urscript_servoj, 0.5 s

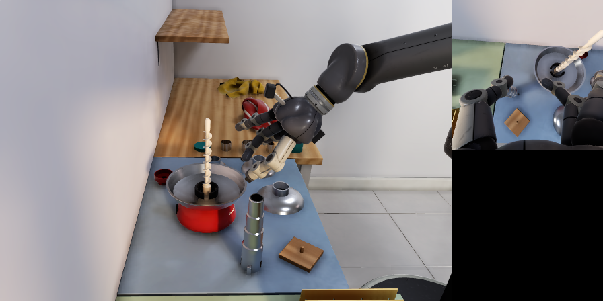R joints -73 53 -79 116 88 44 16, 700 124 237, 66 3 -75, 5 -100 0, 57, tips 0 -41 176, 30 124 157, 0 39 178, -30 124 157. Torso joints 731. Base. Camera 782 826 628, -3 -89 -46, -100 2 4
servoj([-1.2705, 0.9303, -1.3820, 2.0304, 1.5311, 0.7658, 0.2878])
rq_move(160)
set_thumb([0.000, -0.041, 0.176])
set_index([0.030, 0.124, 0.157])
set_middle([0.000, 0.039, 0.178])
set_ring([-0.030, 0.124, 0.157])
set_torso([0.731])
set_base([0.000, 0.000, 0.0000])

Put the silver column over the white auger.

servoj([-1.4062, 1.0021, -1.3922, 2.0200, 1.4990, 0.6932, 0.5361])
rq_move(159)
set_thumb([0.000, -0.042, 0.176])
set_index([0.030, 0.124, 0.158])
set_ring([-0.030, 0.124, 0.158])
set_base([0.000, 0.000, -0.0001])
